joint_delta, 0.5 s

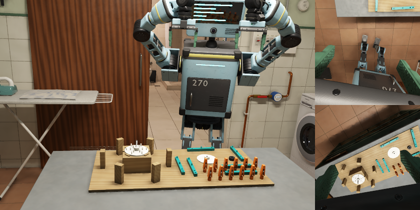R joints 146 31 -86 85 -54 116 -116, 395 -168 1373, 1 0 -100, 0 100 0, 110. L joints 147 29 -87 83 126 -115 64, 400 154 1375, 1 0 -100, 0 -100 0, 110. Torso joints 487. Base. Camera 1784 -132 1445, -96 -10 -27, -12 99 4

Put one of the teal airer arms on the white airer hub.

R470499499498491496495500 L469499501497488503494500 T507
